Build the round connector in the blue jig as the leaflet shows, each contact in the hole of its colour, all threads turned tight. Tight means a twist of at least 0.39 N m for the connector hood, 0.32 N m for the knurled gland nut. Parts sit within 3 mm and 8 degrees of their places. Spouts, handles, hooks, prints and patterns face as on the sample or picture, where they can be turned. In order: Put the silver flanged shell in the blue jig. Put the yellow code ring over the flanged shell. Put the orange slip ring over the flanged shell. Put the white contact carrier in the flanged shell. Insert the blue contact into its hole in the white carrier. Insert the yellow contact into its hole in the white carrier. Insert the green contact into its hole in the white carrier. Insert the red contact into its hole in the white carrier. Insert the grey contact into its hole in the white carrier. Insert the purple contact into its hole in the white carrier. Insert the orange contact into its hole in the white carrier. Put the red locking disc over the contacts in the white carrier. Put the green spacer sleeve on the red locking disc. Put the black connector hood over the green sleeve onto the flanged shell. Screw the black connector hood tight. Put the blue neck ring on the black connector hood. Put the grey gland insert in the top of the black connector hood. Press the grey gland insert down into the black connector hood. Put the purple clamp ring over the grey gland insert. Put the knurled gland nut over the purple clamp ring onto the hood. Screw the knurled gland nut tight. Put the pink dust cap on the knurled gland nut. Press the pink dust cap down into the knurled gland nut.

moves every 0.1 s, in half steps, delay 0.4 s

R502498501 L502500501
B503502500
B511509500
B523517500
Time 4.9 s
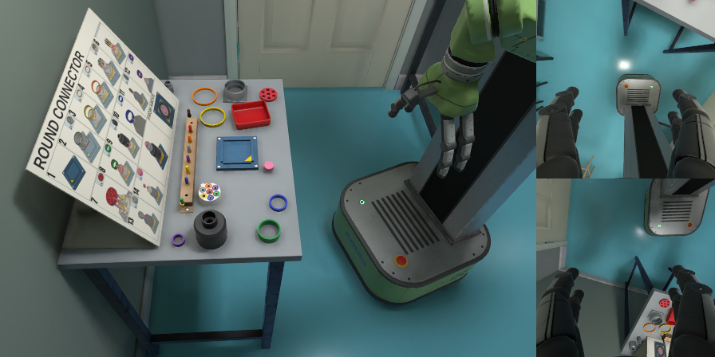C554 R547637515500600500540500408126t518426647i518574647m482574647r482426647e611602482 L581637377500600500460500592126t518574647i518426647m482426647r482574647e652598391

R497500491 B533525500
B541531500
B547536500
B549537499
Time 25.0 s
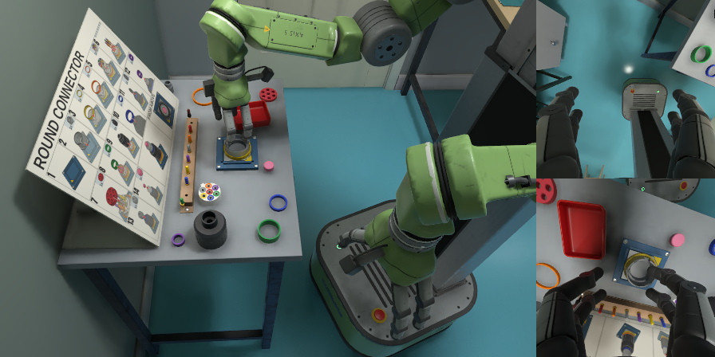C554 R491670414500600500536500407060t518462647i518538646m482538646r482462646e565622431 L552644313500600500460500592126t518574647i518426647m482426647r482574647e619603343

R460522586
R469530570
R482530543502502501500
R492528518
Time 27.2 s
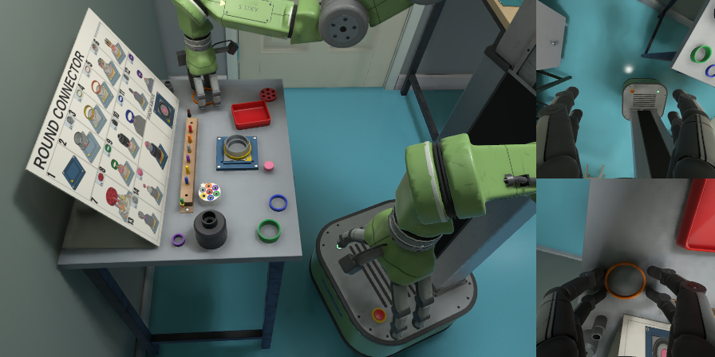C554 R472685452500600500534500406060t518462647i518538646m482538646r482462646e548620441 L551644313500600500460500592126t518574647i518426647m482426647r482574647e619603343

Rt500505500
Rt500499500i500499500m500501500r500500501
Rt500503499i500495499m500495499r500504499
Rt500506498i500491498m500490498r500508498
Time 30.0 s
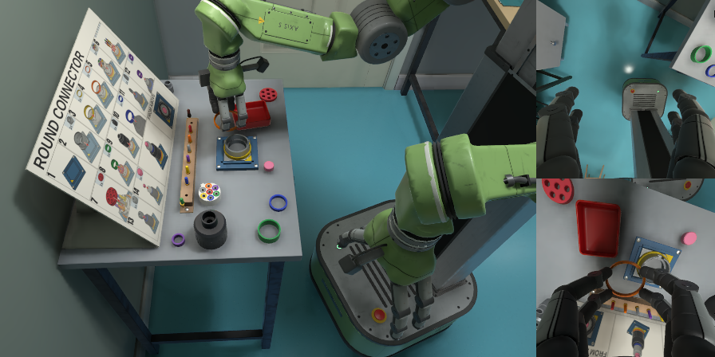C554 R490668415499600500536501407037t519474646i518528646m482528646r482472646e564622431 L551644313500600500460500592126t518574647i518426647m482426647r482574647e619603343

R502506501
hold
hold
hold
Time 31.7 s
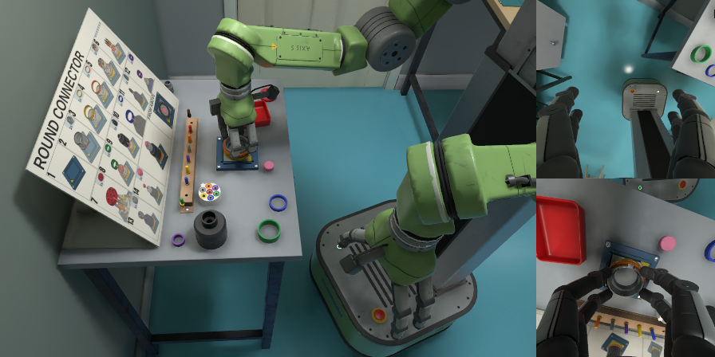C554 R495677405499600500537500407037t519474646i518528646m482528646r482472646e567625430 L552644313500600500460500592126t518574647i518426647m482426647r482574647e619603343

R504500501t500488501i500510501m500510501r500491501
R504498501t500488501i500511501m500511501r500489501
R502492501500496500500
R497480495500476500500t500498500m500503500r500497500
R494472485500450500500i500501500
R488474471500424500500
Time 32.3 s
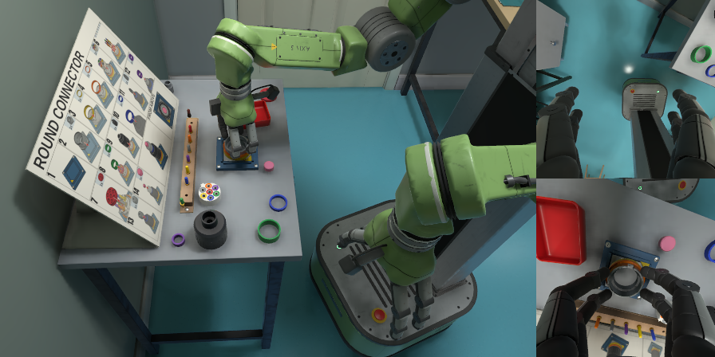C554 R495677405500600500537500407046t519469646i518530646m482531646r482469646e567625430 L551644313500600500460500592126t518574647i518426647m482426647r482574647e619603343

R483482456500406500500
R479488449500398500500
R479494449500398500500
R479498449500398500500
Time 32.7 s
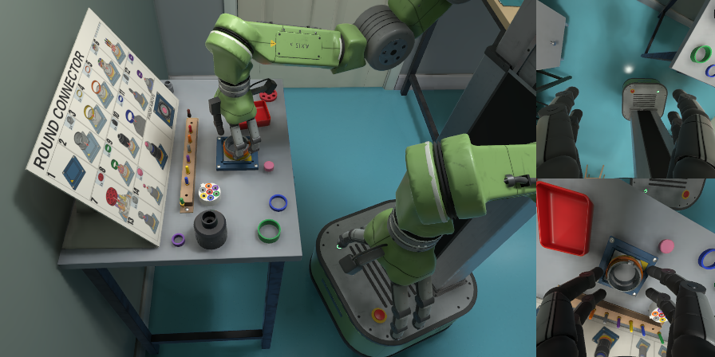C554 R494673404500600500554500416060t519462647i518538647m482538647r482462647e566624429 L551644313500600500460500592126t518574647i518426647m482426647r482574647e619603343

R479500449500396500500
R479502449497396501500
R479506449497400501500
R480514451499398502500
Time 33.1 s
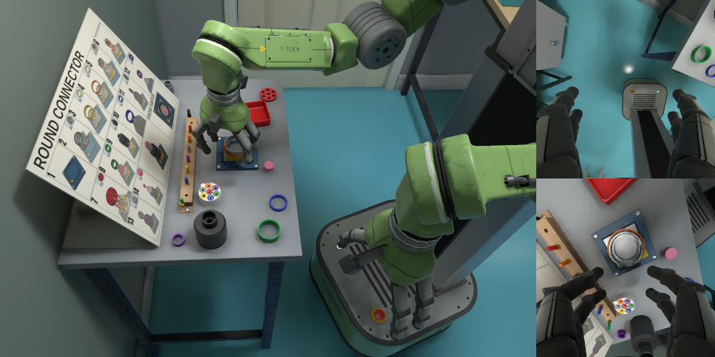C554 R490671394500600500596500473060t519462646i518538647m482538647r482462647e559619424 L551644313500600500460500592126t518574647i518426647m482426647r482574647e619603343

R483520456499400502500
R488524471500416500500
R495524488498436499500
R501516498497462501500
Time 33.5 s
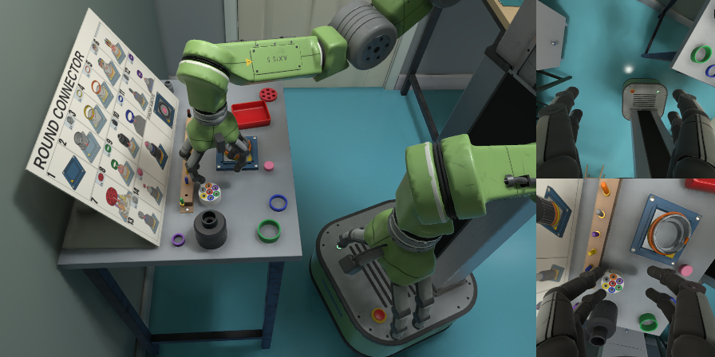C554 R485672382500600500588500548060t519462646i518538647m482538647r482462647e552615418 L551644313500600500460500592126t518574647i518426647m482426647r482574647e619603343

hold
hold
R502500501
hold
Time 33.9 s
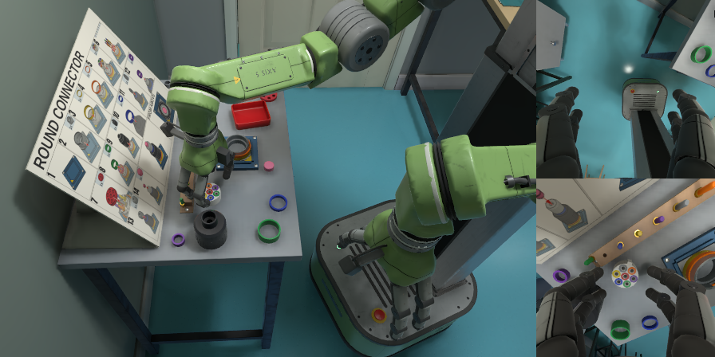C554 R481677376501600500542499591060t519462646i518538647m482538647r482462647e548612414 L551644312500600500460500592126t518574647i518426647m482426647r482574647e619603343

hold
hold
Rt500503500i500497500m500497500r500503500
R501502503t500505500i500495500m500495500r500505500
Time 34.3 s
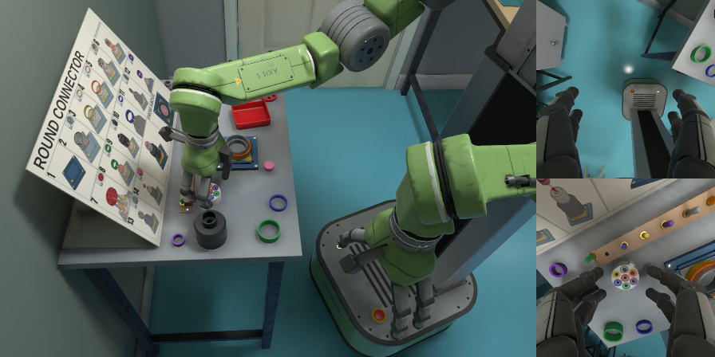C554 R482678376500600500537500593060t519462646i518538647m482538647r482462647e549613414 L552644313500600500460500592126t518574647i518426647m482426647r482574647e619603343

R502508501t500505500i500495500m500495500r500505500
R500512500t500505500i500495500m500495500r500505500
R500512500t500505500i500495500m500495500r500506500
R500512500i500494499m500494499r500506499
R503510503t500515496i500478494m500478494r500522494
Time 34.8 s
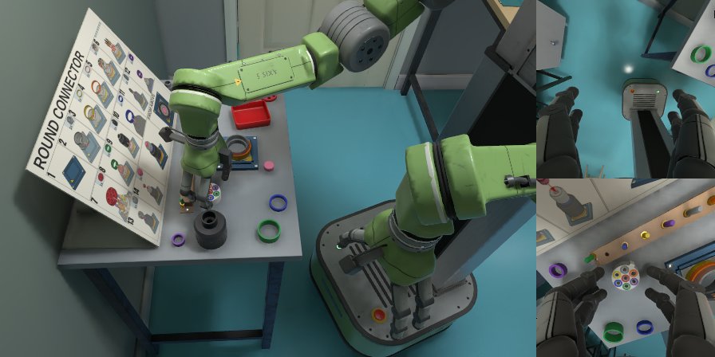C554 R482678376500600500537500593056t519464647i518536647m482536647r482464647e549613414 L551644313500600500460500592126t518574647i518426647m482426647r482574647e619603343

R503510505t500525492i500465486m500465486r500535486
R503510505t500500501i500503501m500503501r500497501
Rt500489503i500510503m500512503r500490502
Rt500487504i500512504m500514504r500489503
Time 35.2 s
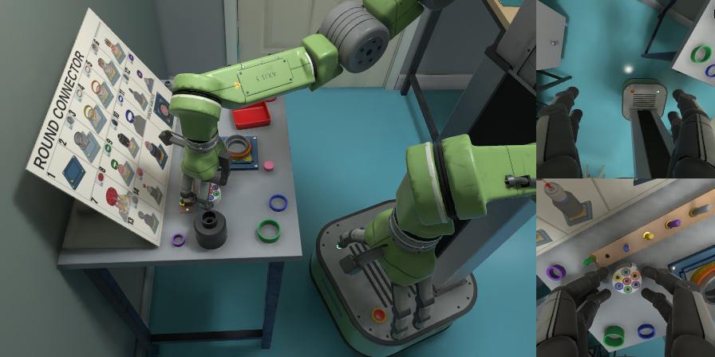C554 R481680375499600499537501593045t518470646i518530647m482530647r482470647e548613414 L552644313500600500460500592126t518574647i518426647m482426647r482574647e619603343

Rt500491502i500508502m500508502r500491502
Ri500502500m500502500r500498500
Rt500494501i500499499m500499499r500501500
Rt500501500i500496499m500496499r500504499
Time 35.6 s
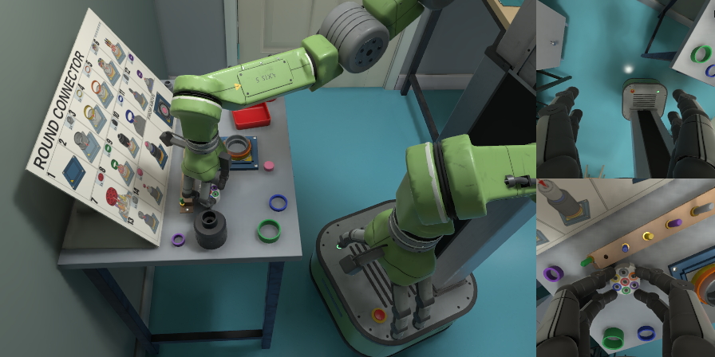C554 R481681376500600500537500593032t519476646i518523645m482523645r482477645e548614414 L551644313500600500460500592126t518574647i518426647m482426647r482574647e619603343

Rt500505500i500495500m500495500r500505500
Rt500506500i500495500m500495500r500505500
Rt500506500i500495500m500495500r500505500
Rt500506500i500495500m500495500r500505500
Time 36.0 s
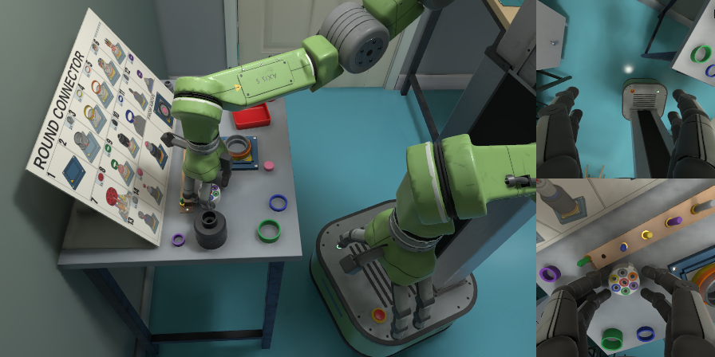C554 R482682376500600500537500593043t518471647i518530647m482530647r482470647e548614414 L552644313500600500460500592126t518574647i518426647m482426647r482574647e619603343

R502498501t500506500i500495500m500495500r500505500
Rt500501499i500500499m500501500r500505500
Rt500505498i500495498m500495498r500505498
Rt500510497i500487496m500486496r500511496
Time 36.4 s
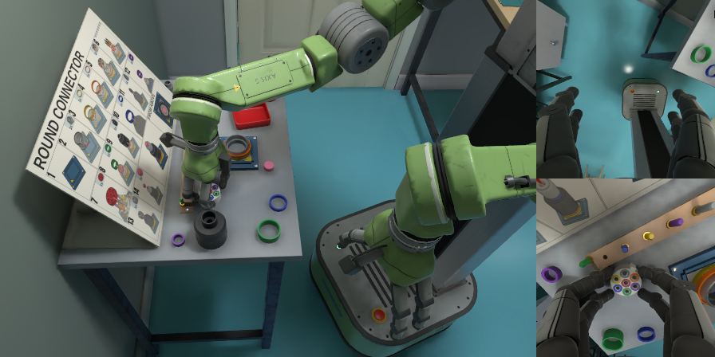C554 R481682376500600500537500593033t518476647i518525647m482525647r482475647e548614414 L551644313500600500460500592126t518574647i518426647m482426647r482574647e619603343

Rt500514495i500480494m500480493r500516494
Rt500510497i500484495m500484495r500512496
Ri500486496r500512496
Rm500487496r500513496
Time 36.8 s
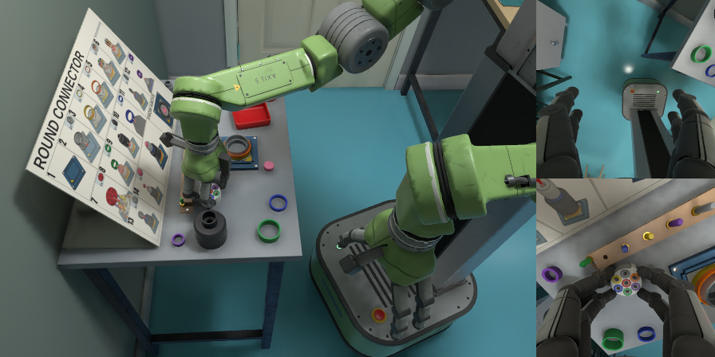C554 R481682376500600500537500593030t518478647i518524646m482525647r482478647e548614414 L551644313500600500460500592126t518574647i518426647m482426647r482574647e619603343

hold
Rt500510497m500487496
R501498503500504500500t500512495i500483494m500484494r500516494
R503484503500524500500t499513495i500481493m500482493r500518493
R506468508500548500500t499510496i500486495m500486495r500514495
R512458523500574500500i500486495m500486495
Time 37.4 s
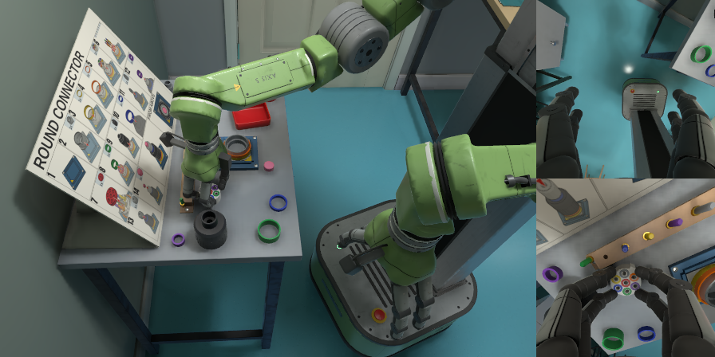C554 R481681376500600500537500593025t519480646i518521646m482521646r482480646e548614414 L551644313500600500460500592126t518574647i518426647m482426647r482574647e619603343

R519458540500590500500t499509497i500485494m500485495r500516494
R523462552500596500500t499510496i500483493m500484494r500517493
R526468557501598498500
R527474559501598498500
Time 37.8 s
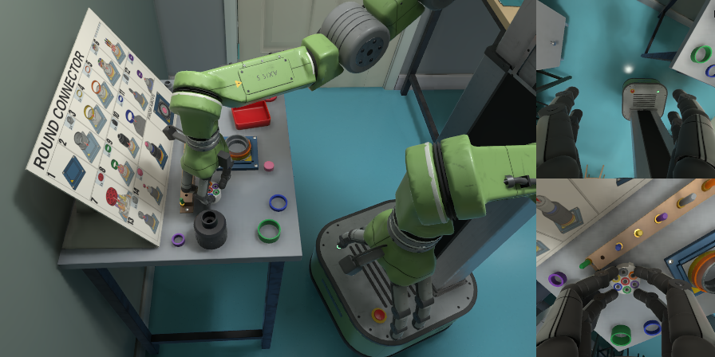C554 R482678376500600500553500585020t519483645i518519646m482519645r482481646e549614415 L551644313500600500460500592126t518574647i518426647m482426647r482574647e619603343

R528478557501598498500
R527480559501598498500
R525482559500598500500
R526494557500598500500
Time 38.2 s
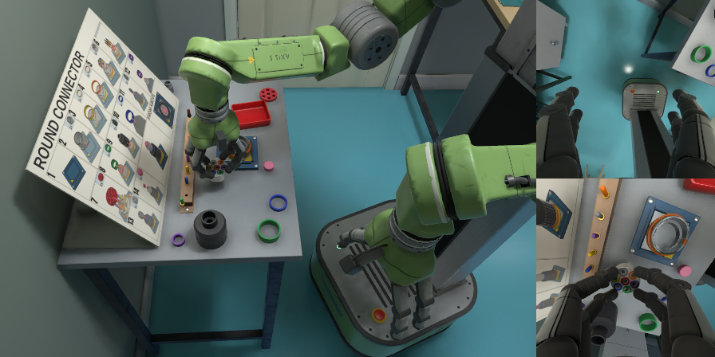C554 R486670386499600500595501530020t519483645i518519646m482519646r482480646e555616421 L552644313500600500460500592126t518574647i518426647m482426647r482574647e619603343

R523506552501596498500
R515518532501580498500
R508526513503562499500
R503518503503534499500
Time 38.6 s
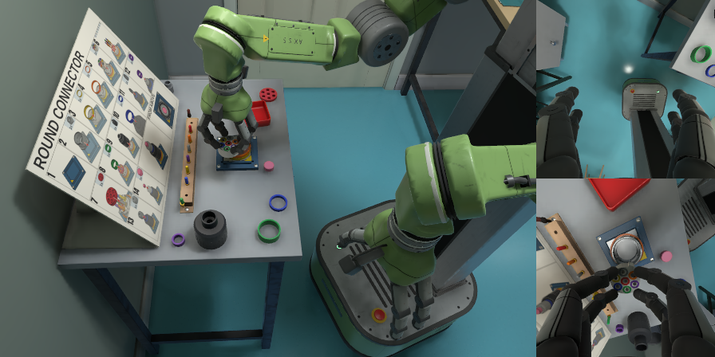C554 R492666398499600499591500459020t519483645i518519646m482519646r482480646e562619427 L551644313500600500460500592126t518574647i518426647m482426647r482574647e619603343

R500506500500512500500
Rt499508497i500486495m500487495r500514495
Rt499506498i500489496m500490496r500511496
hold
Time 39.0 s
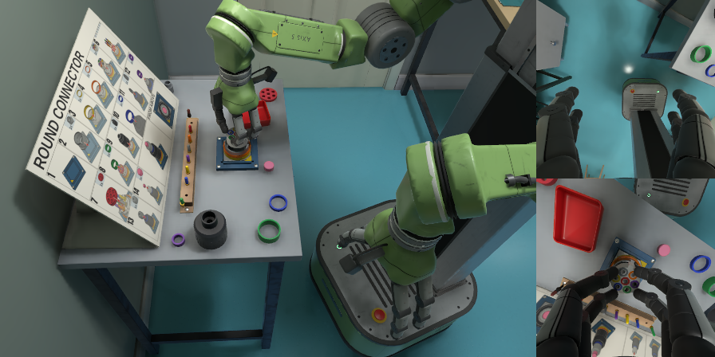C554 R495669406500600500551500414020t519483645i518519646m482519646r482480646e567623430 L551644313500600500460500592126t518574647i518426647m482426647r482574647e619603343

hold
R503508499500508500500
R501516496500514500500
R501514498502512501500
R502510501
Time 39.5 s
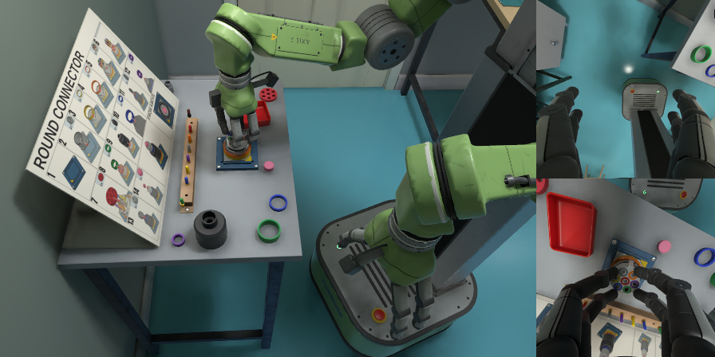C554 R495670406500600500547500412020t519483645i518519646m482519645r482480646e567624430 L551644313500600500460500592126t518574647i518426647m482426647r482574647e619603343

R502506501500500500500
hold
Rt499507497i500487495m500488495r500513495
Rt499509497i500485495m500486495r500515495
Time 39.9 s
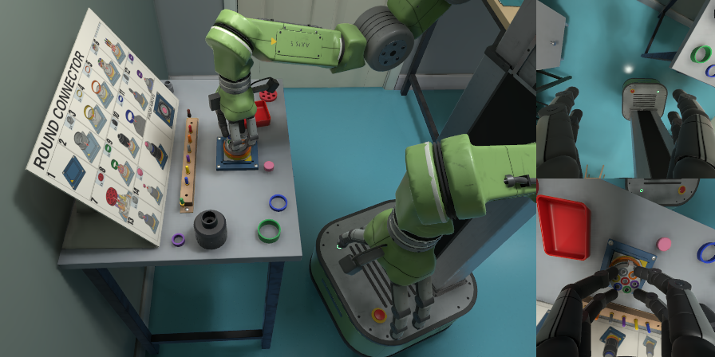C554 R495673405500600500540500408020t519483645i518519646m482519645r482480646e567625429 L551644313500600500460500592126t518574647i518426647m482426647r482574647e619603343

Ri500484494r500516494
Rt499500501i500493499m500494499r500507499
Rt499480506i500512504m500513504r500488504
Rt499465506i500535505m500535505r500465505
Rt500449501i500551501m500551501r500450501
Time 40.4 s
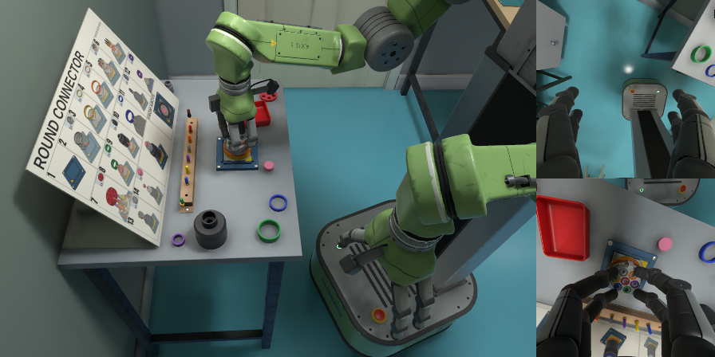C554 R495673405500600501540501408020t519483645i518519646m482519646r482480646e566625429 L551644313500600500460500592126t518574647i518426647m482426647r482574647e619603343

Rt500461496i500540498m500541498
Rt500477495i500526495m500525496r500474495
Rm500512497
Rt500497499i500506498
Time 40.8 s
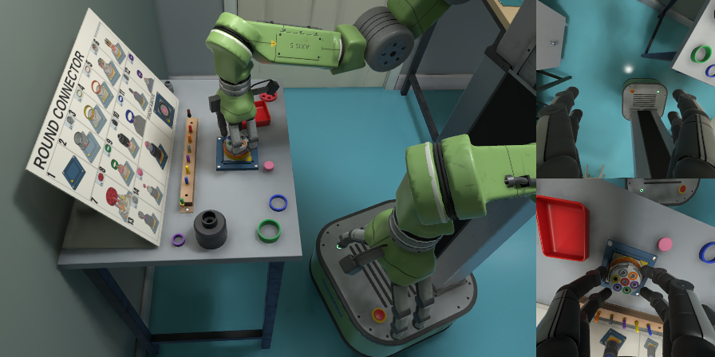C554 R495674405500600501540501408064t518459652i518538651m482538651r482461651e567625429 L551644313500600500460500592126t518574647i518426647m482426647r482574647e619603343

Rt500498499
hold
R500496500500502500500t500506500i500497500m500497500r500503500
R497490495500510500500t500513500i500491500m500491500r500509500
